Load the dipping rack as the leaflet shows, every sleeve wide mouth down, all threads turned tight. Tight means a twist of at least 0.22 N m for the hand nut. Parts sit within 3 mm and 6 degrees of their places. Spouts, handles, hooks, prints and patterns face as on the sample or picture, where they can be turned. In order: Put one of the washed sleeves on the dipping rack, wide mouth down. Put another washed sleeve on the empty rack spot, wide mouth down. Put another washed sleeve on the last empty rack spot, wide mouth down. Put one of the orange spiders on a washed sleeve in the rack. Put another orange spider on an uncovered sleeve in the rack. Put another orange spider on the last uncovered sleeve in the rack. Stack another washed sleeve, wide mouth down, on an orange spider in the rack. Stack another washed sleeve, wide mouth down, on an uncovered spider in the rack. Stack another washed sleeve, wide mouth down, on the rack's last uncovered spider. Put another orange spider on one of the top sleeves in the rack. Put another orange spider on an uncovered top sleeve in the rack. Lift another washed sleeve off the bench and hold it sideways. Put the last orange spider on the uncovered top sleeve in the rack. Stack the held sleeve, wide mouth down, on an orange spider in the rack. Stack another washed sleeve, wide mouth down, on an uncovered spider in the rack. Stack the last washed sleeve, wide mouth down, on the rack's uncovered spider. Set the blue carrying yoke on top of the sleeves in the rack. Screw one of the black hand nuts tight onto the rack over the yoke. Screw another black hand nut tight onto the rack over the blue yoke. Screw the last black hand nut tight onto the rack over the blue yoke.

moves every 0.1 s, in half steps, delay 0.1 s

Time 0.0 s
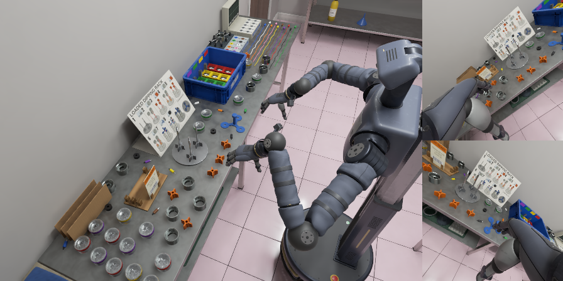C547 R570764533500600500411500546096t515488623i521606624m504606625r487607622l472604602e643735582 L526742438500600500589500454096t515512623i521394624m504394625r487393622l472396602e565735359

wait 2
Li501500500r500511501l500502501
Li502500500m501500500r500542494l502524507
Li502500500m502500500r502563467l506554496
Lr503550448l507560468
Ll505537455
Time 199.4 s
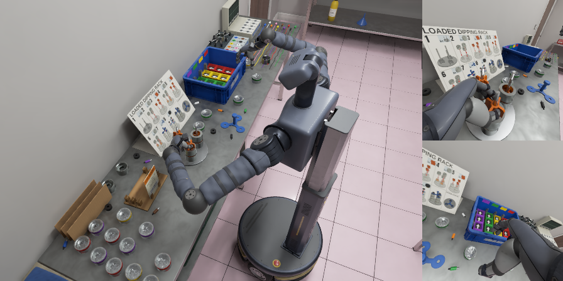C547 R540747619493600493427500568080t515499625i523594626m506594625r490540566l478539560e635732610 L463792512557571541555504417018t515468624i523436625m506433625r490457556l478458551e478745399

Lt500505500i500496500m499497499
Lt500510500i500490500m500492499r500502504l500500503
Li500491500r500501504l501502505
Lt500506500i500496500m501497500r500502507l501503506
Ll500501503
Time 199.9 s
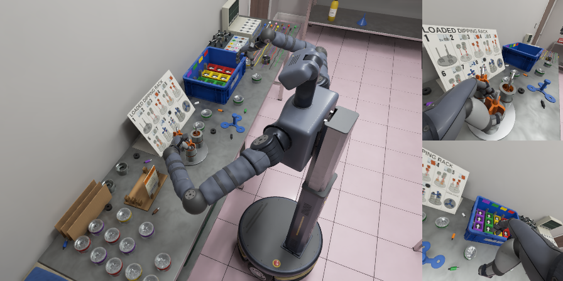C547 R540747619493600493427500568080t515499625i523594626m506594625r490540566l478539560e635732610 L463792512557572541555504417039t515479624i523425625m506424625r490459560l478459555e478745399

Lr500501505l500500502
Lt500501501r500500502l500500502
Lr500500502
L499498498
L497494499l501500501
L492476495
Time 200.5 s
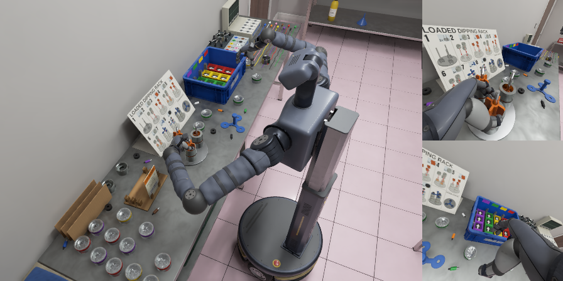C547 R540747619493600493427500568080t515499625i523594626m506594625r490540566l478539560e635732610 L462792511557572541555504417040t515481625i523426625m506425625r490460566l478460559e478745399

L485452488498498501500
L479428482492494507500
L473414478486490514500
L472414474481486518500
L473424473478484521500
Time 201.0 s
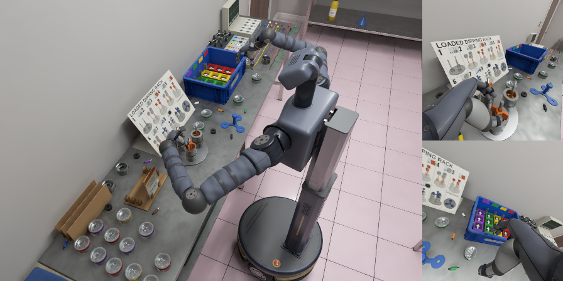C547 R540747619493600493427500568080t515499625i523594626m506594625r490540566l478539560e635732610 L457776507549578538559502420040t515481625i523426625m506425625r490460566l479460559e478736395

L475438473476482521500
L475450471478482521500
L477458470478482521500
L478464470478482521500
L480466469477482519500
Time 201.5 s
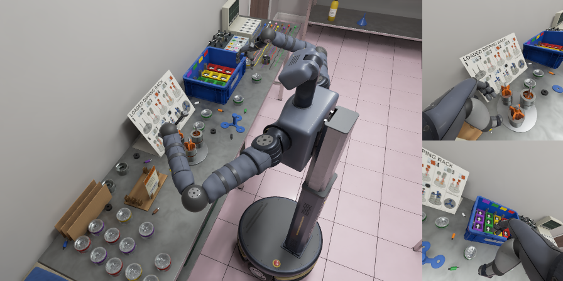C547 R540747619493600493427500568080t515499625i523594626m506594625r490540566l478539560e635732610 L449762499527593526572499431040t515481625i523426625m506425625r490460566l479460559e479729393

L478464468479480518500
L476458468479480518500
L476456468480480516500
L480460473485484512500
L485468482490490508500
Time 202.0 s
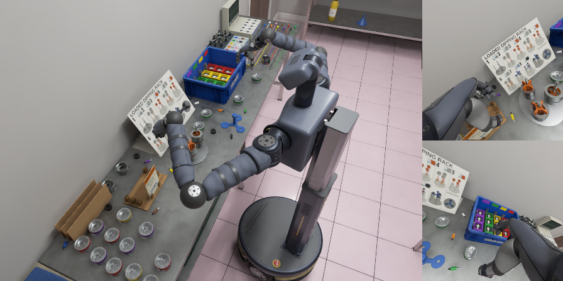C547 R540747619493600493427500568080t515499625i523594626m506594625r490540566l478539560e635732610 L442751490508599511584500446040t515481625i523426625m506425625r490460566l479460559e477726395

L492482490
hold
L500500500498500501500
hold
hold
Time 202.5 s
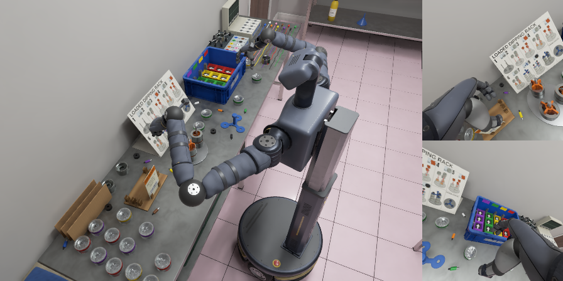C547 R540747619493600493427500568080t515499625i523594626m506594625r490540566l478539560e635732610 L441748488505600508586500448040t515481625i523426625m506425625r490460566l479460559e477726396

hold
hold
B500500498
B500500492
B500500483
B500500473
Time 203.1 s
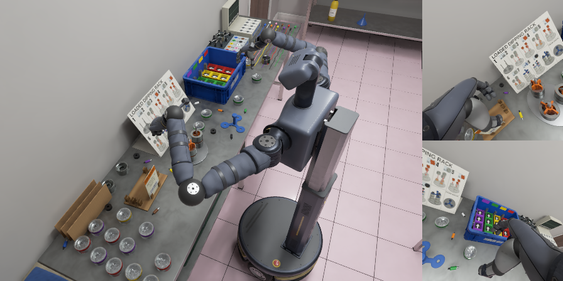C547 R541747620493600493427500569080t515499625i523594626m506594625r490540566l478539560e636732610 L441748489505600508585500448040t515481625i523426625m506425625r490460566l479460559e476725397

R503500503 L501500504 B500500465
B500500458
R503500501 B500500451
R502500499 B500500444
B500500438
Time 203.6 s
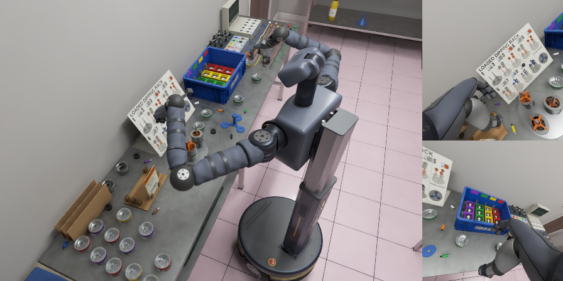C547 R565747626492600494439500579080t515499625i523594626m506594625r490540566l478539560e660732600 L445748513506600507576500435040t515481625i523426625m506425625r490460566l479460559e464726420

L503500501 B500500433
Le499494498 B500500428
R502500499 B500500424
L500498500 B500500421
R502500499 B500500419
